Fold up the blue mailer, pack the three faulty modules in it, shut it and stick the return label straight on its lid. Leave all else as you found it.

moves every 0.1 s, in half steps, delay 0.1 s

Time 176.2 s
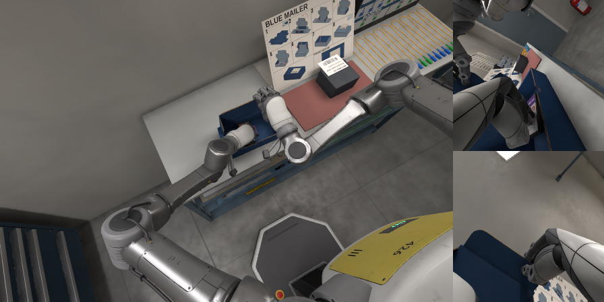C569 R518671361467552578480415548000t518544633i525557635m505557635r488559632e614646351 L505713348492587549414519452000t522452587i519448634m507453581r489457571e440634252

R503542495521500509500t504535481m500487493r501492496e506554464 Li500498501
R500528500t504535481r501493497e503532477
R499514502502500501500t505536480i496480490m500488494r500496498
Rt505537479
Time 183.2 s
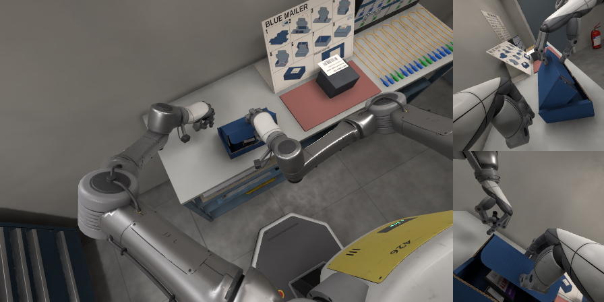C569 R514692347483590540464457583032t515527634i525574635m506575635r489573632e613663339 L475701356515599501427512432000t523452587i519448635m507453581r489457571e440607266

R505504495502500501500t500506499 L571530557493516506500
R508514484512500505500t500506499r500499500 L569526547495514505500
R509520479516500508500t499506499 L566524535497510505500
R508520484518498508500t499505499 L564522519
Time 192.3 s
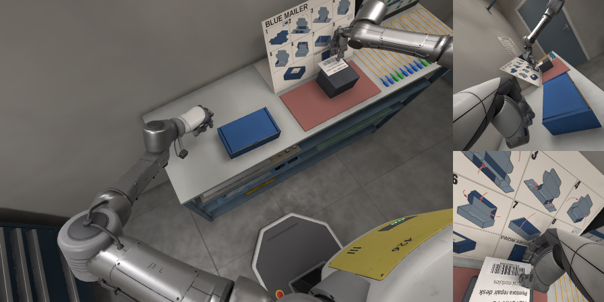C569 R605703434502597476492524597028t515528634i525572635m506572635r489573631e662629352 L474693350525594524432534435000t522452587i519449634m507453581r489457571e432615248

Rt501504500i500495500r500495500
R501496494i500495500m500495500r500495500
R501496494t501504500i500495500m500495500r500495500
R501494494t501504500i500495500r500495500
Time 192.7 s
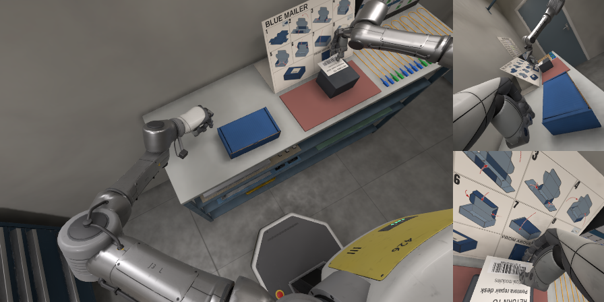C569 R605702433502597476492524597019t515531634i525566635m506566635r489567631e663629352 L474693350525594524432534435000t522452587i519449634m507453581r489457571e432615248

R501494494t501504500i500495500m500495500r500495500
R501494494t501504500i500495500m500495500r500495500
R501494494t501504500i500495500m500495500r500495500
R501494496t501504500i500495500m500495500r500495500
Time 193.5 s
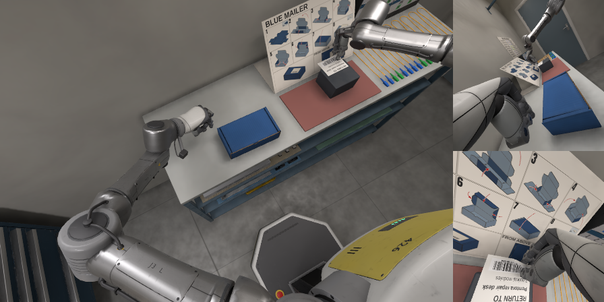C569 R606701432502597476492524597003t516538634i525556636m507558636r489555632e664628351 L474693350525594524432534435000t522452587i519449634m507453581r489457571e432615248

Rt501517494i498492496m499494497
Rt502519493i498492497m499493497
Rt502523490i498490495m499492496
Rt502526488i498488494m500490495
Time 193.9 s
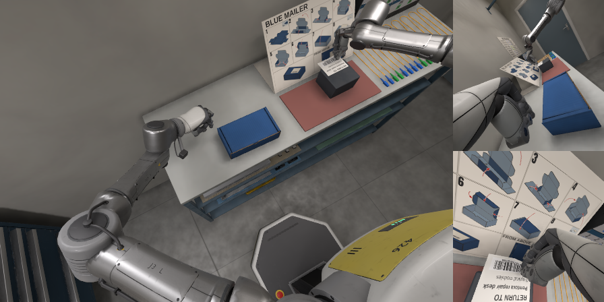C569 R606701432502597476492524597000t517541633i524552634m506558635r489552631e664628351 L474693350525594524432534435000t522452587i519449634m507453581r489457571e432615248

Rt503532484i497485492m500489494
R500494498501500498500t504535481i495484491m499488493
R498490499503500495500t504534481
R498488500504500493500t504535481i495481490m499487493
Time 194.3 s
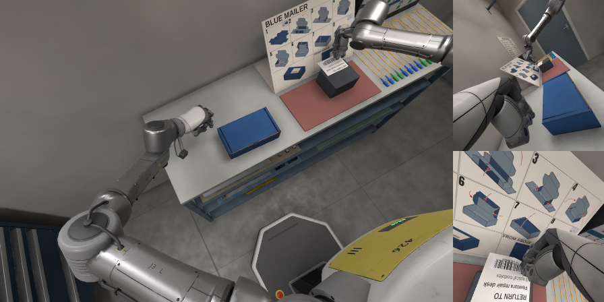C569 R606701432504597476492524597000t517542633i525552633m506557635r489552631e664628351 L474693350525594524432534435000t522452587i519449634m507453581r489457571e432615248

R498486500506500492500t504535482m500487494
R500482500504500493500t504535482
R499482496503500495500t502529487i496484492m499491496
R499476496501500498500t502524490i497486493m500493497
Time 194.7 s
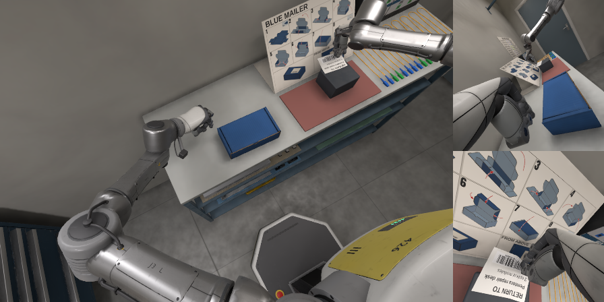C569 R605698432509597479493521597000t517543633i524552634m505555634r489552631e663627352 L474693350525594524432534435000t522452587i519449634m507453581r489457571e432615248

R501472496t501524490
R501468498499500502500t501524489i498484492m500494497
R501464498496500507500t501524489i501483492m500496498
R501458498494500510500t501525489e505476505
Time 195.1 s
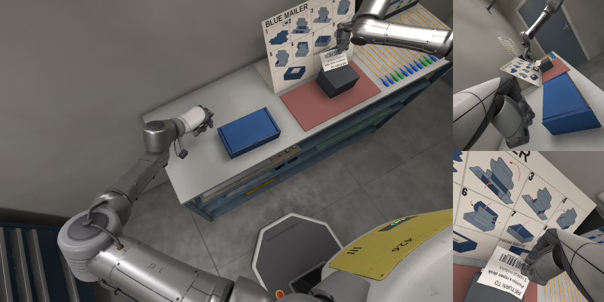C569 R605692432508597479493522597000t517542633i521553634m506554634r489552631e665625352 L474693350525594524432534435000t522452587i519449634m507453581r489457571e432615248

R504456499494500510500t501524489e505474505
R502470500496500507500t500524489i498485492
R501488498t500524489m500494496
Rt500524489
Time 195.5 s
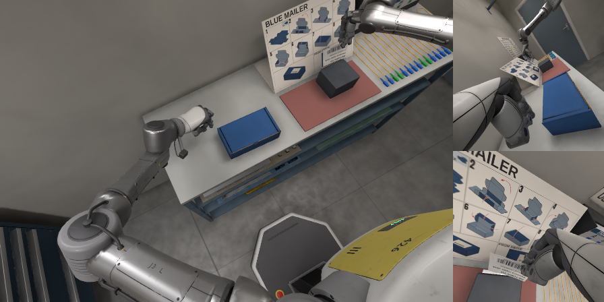C569 R606685432502597476491525597000t517543633i523553634m506555635r489552631e667620353 L474693350525594524432534435000t522452587i519449634m507453581r489457571e432615247

Rt500524489i498484492m500494497
R495496495500496500500t499520491i499487494m500495498 L501498498500502500500
R474482479496478499500t498515494i499490496m500497499 L510498500500516502500
R452470462489460497500t497511496i499493497m500497499 L519496502500530502500
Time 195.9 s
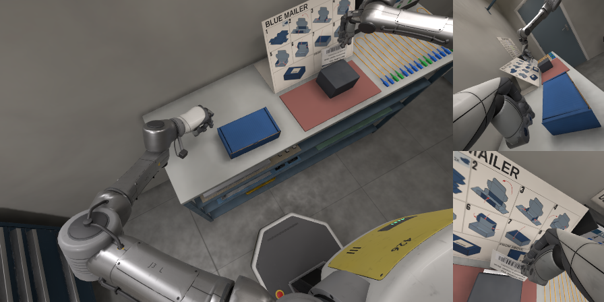C569 R605685431503597475488525596000t517543633i523553634m507555635r489552631e667620353 L474693350525594523431534436000t522452587i519449634m507453581r489457571e432615248

R442468457488450495500t497509497m500498499 L522496505499534502500
R437476454488448493500t497509497i500493497 L522496505497534503500
R437484452489448490500t497509497i499494498 L523496503497536505500
R438492447491448488500t497509497m499498499 L523496503499536504500
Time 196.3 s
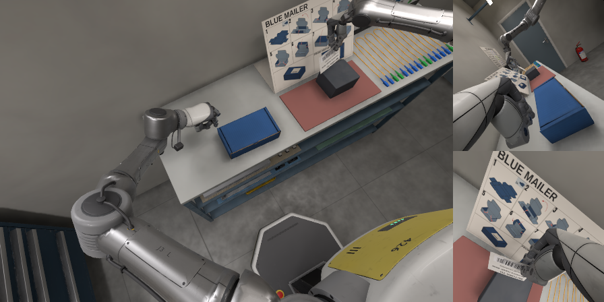C569 R593680422518594471456534583000t517541634i524552634m507556635r489552631e663617355 L479693351528595516416532456000t522452587i519449634m507453581r489457571e436614257

R439498445491448488500t496506498i499496499m499499500 L523496503499536502500
R437498445491450488500t496506498i499496498 L523496503499536502500
R440498447491450488500t496505498i499497499e441496519 L524494504499536504500
R440498447491448488500t497504499i500498499m500499500e438494517 L525496502499536504500
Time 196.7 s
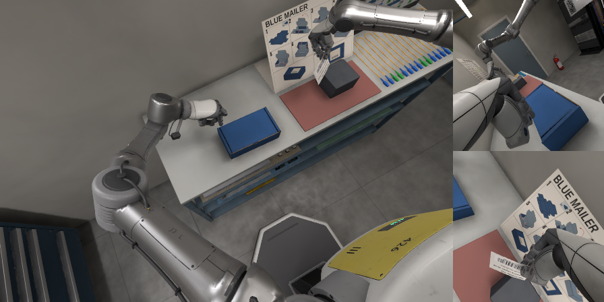C569 R580679411537590476432544559000t517541634i524552635m506556636r489552631e653617359 L484692352529595508407530480000t522452587i519449634m507453581r489457571e443613269

R440498447493448487500t497504498 L525496502499536504500
R440500447493450487500t497504499i500498499 L523498503499536504500
R439500445492450485500t497504498m500500499 L526496504499536502500
R441498444492450485500t497504499 L523496503497532503500
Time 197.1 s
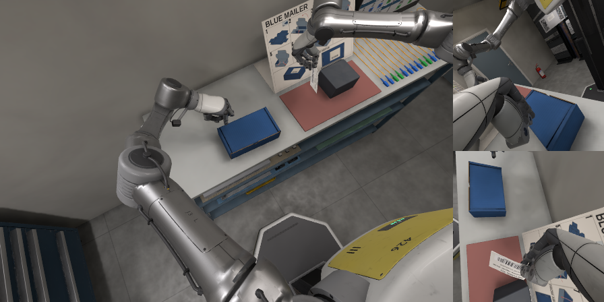C569 R567679401553584489420554526000t517540634i525552634m506556636r489552631e641616362 L489692353527596500404527506000t522452587i519449634m507453581r489457571e452614280

R441498442495450487500t497504499 L514496499499520502500
R441498442497450488500t497503499
R438498439501448487500t497503499 L502498493
R440500439503448487500t497504499
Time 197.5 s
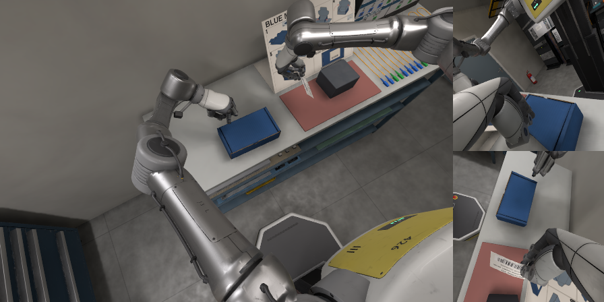C569 R555679390562578509422563493000t517540634i525552635m506557635r489552631e628616363 L491692354526596495405526518000t523452587i519449634m507453581r489457571e459616286

R442498440507450488500t498504499 L501498496
R444500440509450487500t498504499
R444500440509450487500t498504499m500499500e432494492
R446500441510450489500t498504499e436494491
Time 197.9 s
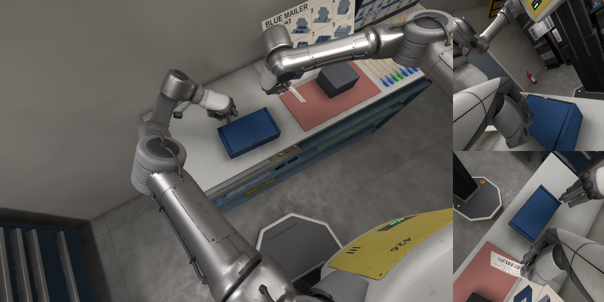C569 R542679378561570537437571469000t517540634i525553635m506557635r489552631e614616362 L491692354526596495405526517000t523452587i519449634m507453581r489457571e459616286

R446500439510450489500t498504499e433496488
R448502441509450487500t498504499i499497499m500498500
R448500441507450488500t498504499
R447500443508450490500t497504499
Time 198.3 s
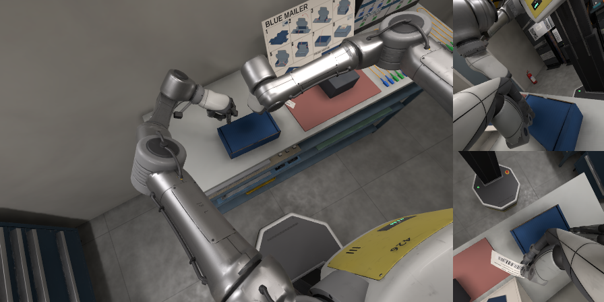C569 R529679367547561563459579454000t517540634i525553635m506557636r489552631e600615360 L491692353526596495405526517000t523452587i519449634m507453581r489457571e459616286

R449502442510448489500t497504499
R451508444510450491500t498505498
R457524449511452493500t498504498
R464542453511452495500t498505498i499496499
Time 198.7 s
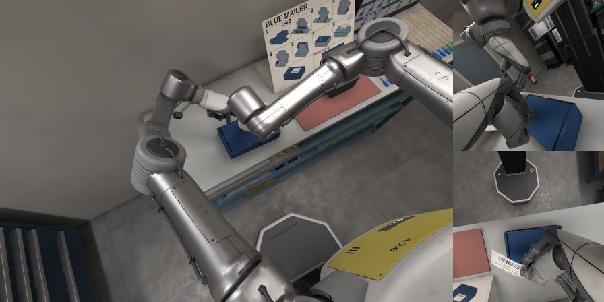C569 R516681355524553581484585449000t517540634i524553635m506556636r489552631e587614356 L491692353526596495405526517000t523452587i519449634m507453581r489457571e459616286

R469554458512454497500t498506498
R475556465510458500500t498507498i499496498 L508498500
R486550477506474501500t498507498 L532504505
R499542486t498507498i499496498m500498499 L560510510
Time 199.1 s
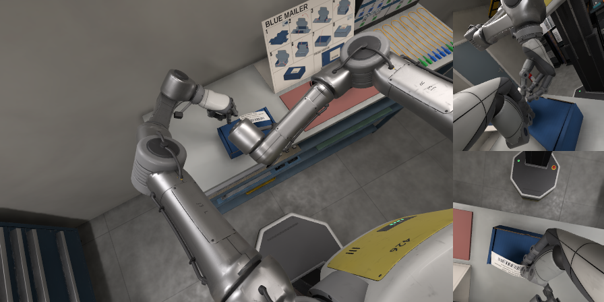C569 R508692348497546589502589454000t517540634i524552635m506556636r489552631e580619351 L492692354526596496405526517000t522452587i519449634m507453581r489457571e459616286

R503532489t497506499 L573512513
R506524490t498504499i499497499 L569510514500500502500
R506518490500500500500t498504499m500499499 L543504508
R502512491t498504499
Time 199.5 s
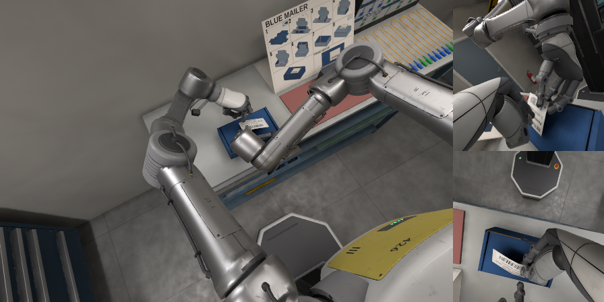C569 R508699346496546589502589454000t517540634i524553635m506556636r489552631e579624349 L506695357525597495405526517000t523452587i519449634m507453581r489457571e464617290

R501506494t498504499
Rt498504499
Rt498504499
Rt498504499 L503498497
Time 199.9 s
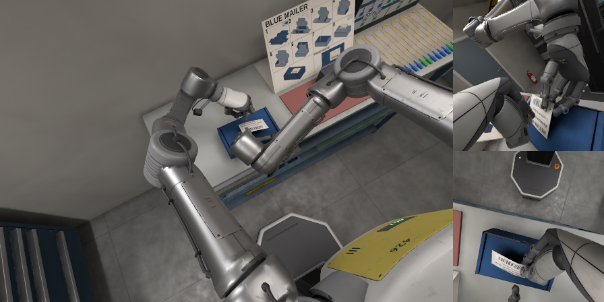C569 R508701345496545589502589455000t517540634i524553635m506556636r489552631e578626348 L506695357525597495405526517000t523452587i519449634m507453581r489457571e465617290

Rt498504499
Rt498504499
R504498499t498504499
Rt498504499
R504498499t498504499
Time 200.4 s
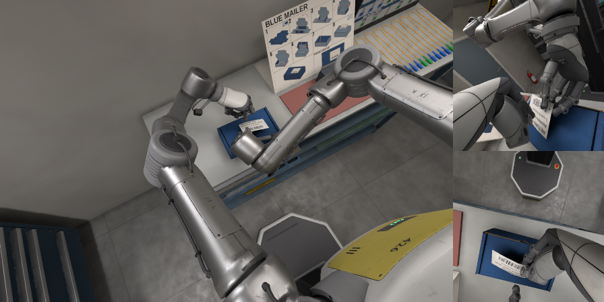C569 R509701345496545589502589455000t517541635i524553635m506556636r489552631e579626348 L506695357525597495405526517000t523452587i519449634m507453581r489457571e465617290

Rt498504499
Rt498504499
Rt498504499
R504498499500496500500t498504498
R508498498500490500500t498504498
R510498498500486500500t498504499
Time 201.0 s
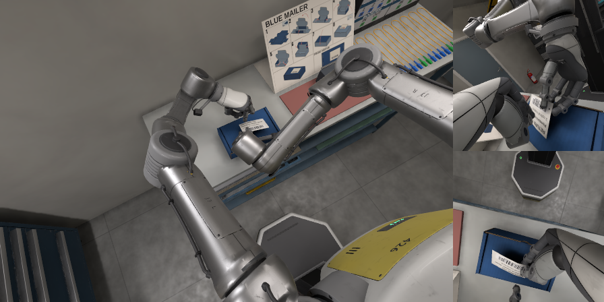C569 R509701345494546589503589455000t517541634i524553635m506556636r489552631e579626348 L506695357525597496405526517000t523452587i519449634m507453581r489457571e465617290

R510498500500484500500t498504499
R510498500500484500500t498505499
R510498500500484500500t498505498
R508498498500488500500t498505498
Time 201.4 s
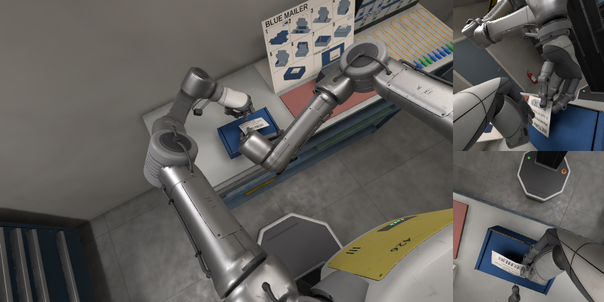C569 R510701345484546587508589455000t517540634i524553635m506556636r489552631e582624351 L506695357525597495405526517000t523452587i519449634m507453581r489457571e465618290

Rt498504499
Rt498504499
R502498500t498504499
Rt498505498
